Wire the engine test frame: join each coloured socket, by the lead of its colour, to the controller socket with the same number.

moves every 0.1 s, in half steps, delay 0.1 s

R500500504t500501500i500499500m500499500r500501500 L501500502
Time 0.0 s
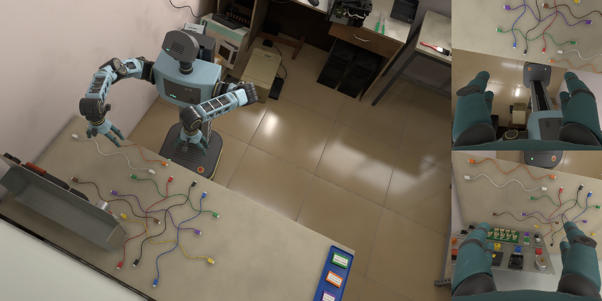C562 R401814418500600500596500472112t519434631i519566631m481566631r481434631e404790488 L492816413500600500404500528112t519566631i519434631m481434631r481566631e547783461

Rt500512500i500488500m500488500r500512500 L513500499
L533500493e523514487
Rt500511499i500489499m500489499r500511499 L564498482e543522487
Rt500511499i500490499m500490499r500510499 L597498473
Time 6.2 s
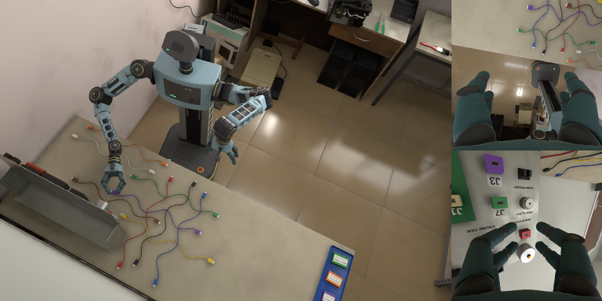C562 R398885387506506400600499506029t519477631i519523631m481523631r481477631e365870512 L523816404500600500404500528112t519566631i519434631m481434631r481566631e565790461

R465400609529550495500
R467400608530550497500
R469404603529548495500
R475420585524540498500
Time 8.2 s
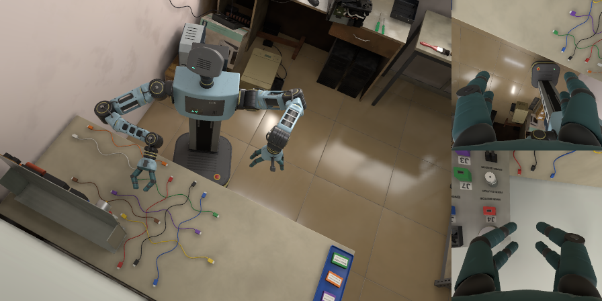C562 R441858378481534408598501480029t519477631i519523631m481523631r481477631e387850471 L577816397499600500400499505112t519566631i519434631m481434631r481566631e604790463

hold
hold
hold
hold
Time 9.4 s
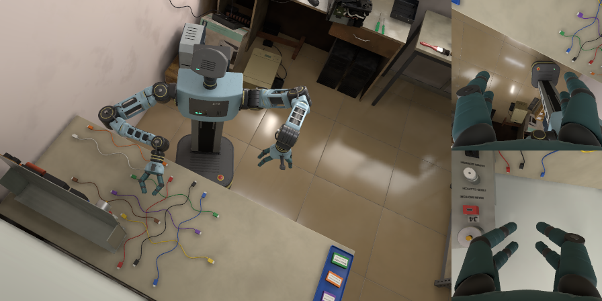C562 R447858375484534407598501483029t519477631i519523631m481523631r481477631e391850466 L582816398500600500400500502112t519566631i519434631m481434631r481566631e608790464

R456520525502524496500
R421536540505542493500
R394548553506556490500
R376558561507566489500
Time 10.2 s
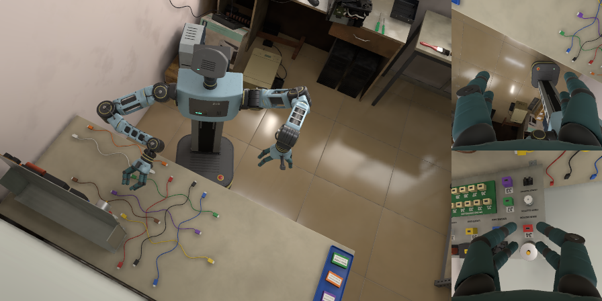C562 R418871388446542427579495438029t519477631i519523631m481523631r481477631e387850475 L582816398500600500400500502112t519566631i519434631m481434631r481566631e608790464

R360564570509576488500
R359564568509574488500
R361564567509574488500
R359564568508574486500
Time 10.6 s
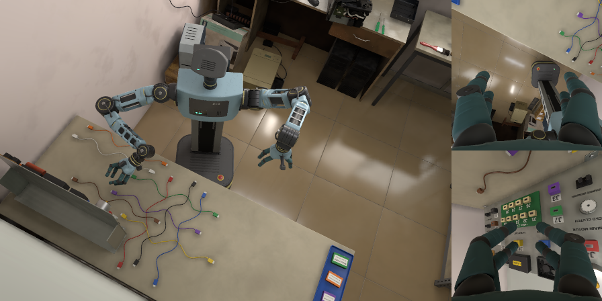C562 R394882399424550458545494411029t519477631i519523631m481523631r481477631e386849480 L582816398500600500400500502112t519566631i519434631m481434631r481566631e608790464

R361564567508574486500
R357564560508574486500e501500497
R356562550506574485500
R354558530503572485500
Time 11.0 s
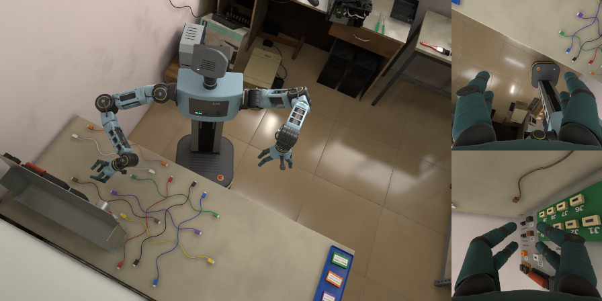C562 R370894410418557495504497400029t519477631i519523631m481523631r481477631e385849482 L582816398500600500400500502112t519566631i519434631m481434631r481566631e608790464

R359552515499568487500
R383542504498556488500
R412532499498542492500
R451518498497524495500
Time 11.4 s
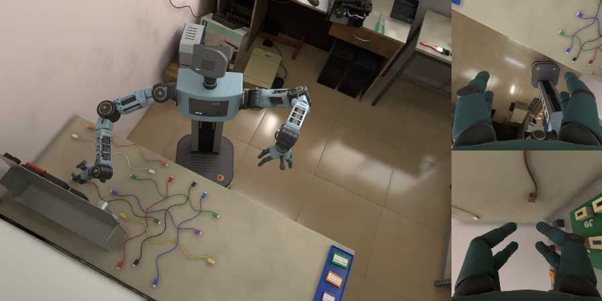C562 R346903414428564527465500406029t519477631i519523631m481523631r481477631e388853474 L582816398500600500400500502112t519566631i519434631m481434631r481566631e608790464

hold
R494498501
hold
hold
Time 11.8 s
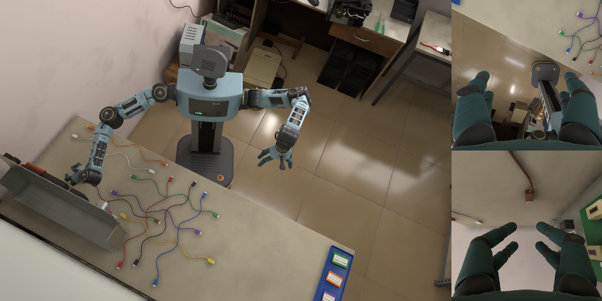C562 R340906414433566534455500411029t519477631i519523631m481523631r481477631e391855469 L582816398500600500400500502112t519566631i519434631m481434631r481566631e608790464

hold
hold
hold
R504498502
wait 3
R498514501502500503500
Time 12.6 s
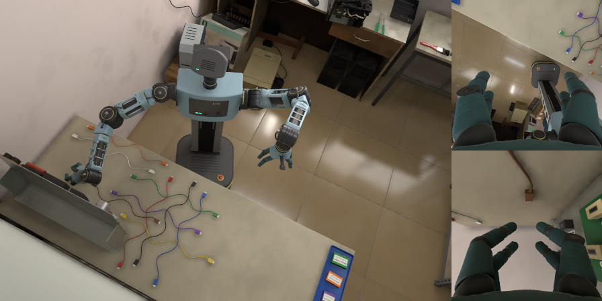C562 R340906414433566534455500411029t519477631i519523631m481523631r481477631e391855469 L582816398500600500400500502112t519566631i519434631m481434631r481566631e608790464

R494532501504498507500
R489554501506498510500
R486568503507498512500
R487570505505498513500
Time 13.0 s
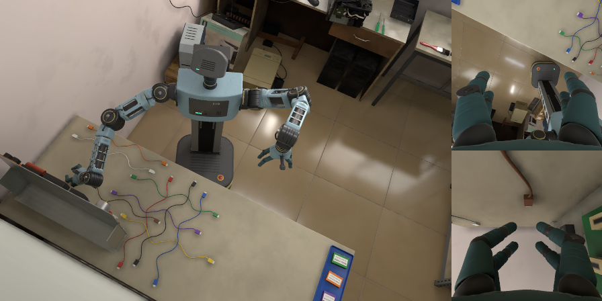C562 R338912414430562535456500410029t519477631i519523631m481523631r481477631e392857468 L582816398500600500400500502112t519566631i519434631m481434631r481566631e608790464

R488564507504498511500t500504500i500495500m500495500r500505500
R490550506
R492538507t500504500
R494522506t500504500i500495500m500495500r500505500
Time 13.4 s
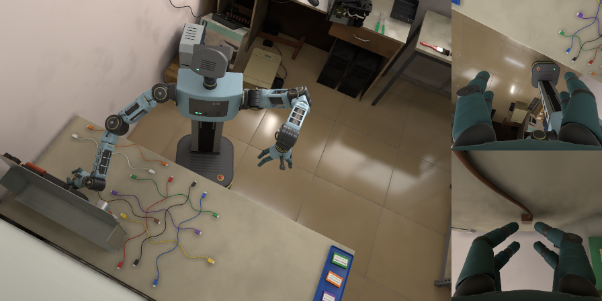C562 R336922414426557536456500410022t519481631i519519631m481519631r481481631e397863463 L582816398500600500400500502112t519566631i519434631m481434631r481566631e608790464

Rt500504500
Rt500504500i500496500m500496500r500504500
Rt500502500i500495500m500495500r500505500
Rt500499500i500500499
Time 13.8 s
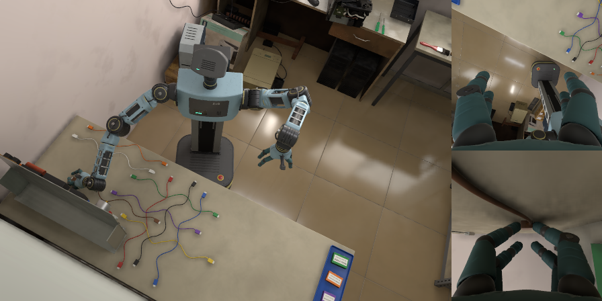C562 R335924415426557536456500410016t519484631i519516631m481514631r481486631e398864463 L582816398500600500400500502112t519566631i519434631m481434631r481566631e608790464

R501498502m500495500r500505500
Rm500495500r500505500
Rm500495500r500505500
R501496502i500501500m500495500r500505500
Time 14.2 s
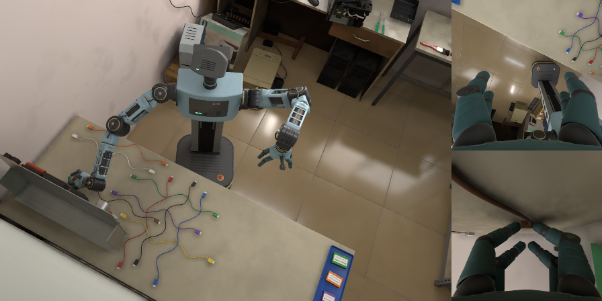C562 R335924415426557536456500410017t518483631i519517631m481509631r481491631e398864463 L582816398500600500400500502112t519566631i519434631m481434631r481566631e608790464

R501494502t500506498i500492497m500492496r500508496
R503488501t500517493i500476489m500477486r500523486
R507478501t500520491i500471486m500473482r500527482
R511462499t500519491i500472485m500473482r500527482
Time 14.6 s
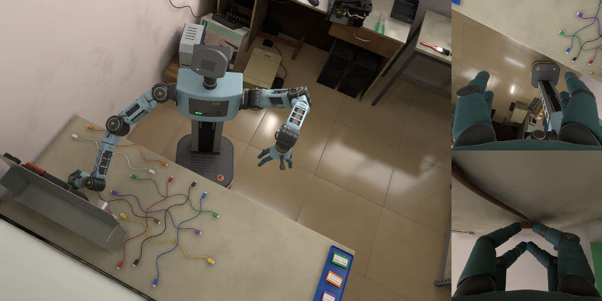C562 R335923414426557536456500410012t518486630i519514630m481505630r481495630e398864463 L582816398500600500400500502112t519566631i519434631m481434631r481566631e608790464

R512450498t500519490i500471484m500472481r500528481
R511448496t500520490i500470483m500472480r500528480
R511456499t500522489i500467480m500469477r500531477
R509472500t500524487i500464476m500466473r500534473
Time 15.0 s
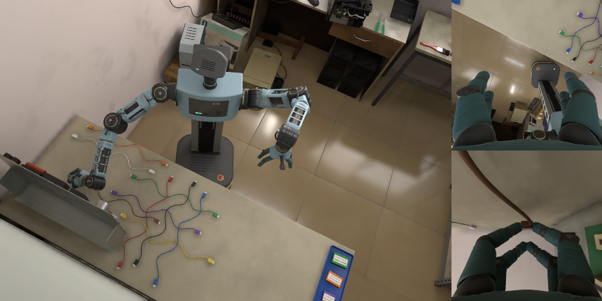C562 R337916414426557536456500410012t518487630i519514630m481505630r481495630e395861465 L582816398500600500400500502112t519566631i519434631m481434631r481566631e608790464

Rt500525486i500463475m500465472r500535472
R503494501i500462474m500465471r500535471
Rt500526485i500461473m500464470r500536470
Ri500461472m500463469r500537469
Rt500527484i500460471m500463468r500537468
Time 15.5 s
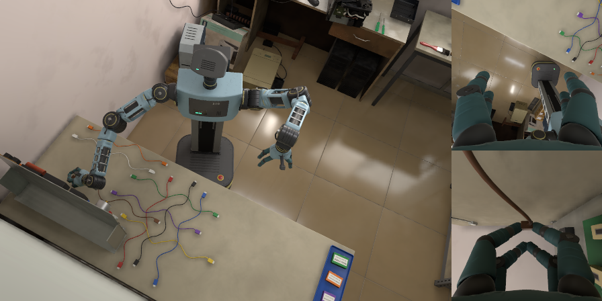C562 R338913413426557536456500410011t518487630i519514630m481505630r481495630e394860466 L582816398500600500400500502112t519566631i519434631m481434631r481566631e608790464

Rt500528483i500459469m500462466r500538466
Ri500458468m500461465r500539465e506518499
R503498501t500529482i500457466m500460463r500540463e513532502
Ri500457465m500460462r500540462e520548503
Rt500530481i500456464m500459461r500541461e523550501
